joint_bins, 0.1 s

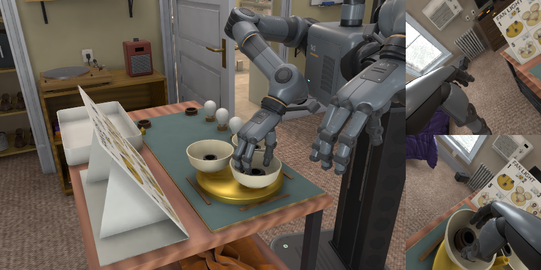R joints 108 8 -93 100 56 -66 100, 413 285 94, 5 3 -100, 88 47 6, 53, tips 16 12 124, 27 81 125, 6 82 125, -13 41 60. L joints -23 67 64 121 75 -101 21, 351 572 277, 0 0 -100, -94 -35 1, 96, tips 17 13 122, 29 -106 123, 6 -107 125, -18 -107 121. Torso joints 575. Camera 630 1012 518, -11 -90 -41, -99 13 -3

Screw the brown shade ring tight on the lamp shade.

125 136 127 129 134 156 88 139 128 128 128 128 128 128 128 128 128 128 128 131 128 128 128 128 128 128 128 255 128 128 128 128 128 128 128 128 128 128 128 128 128
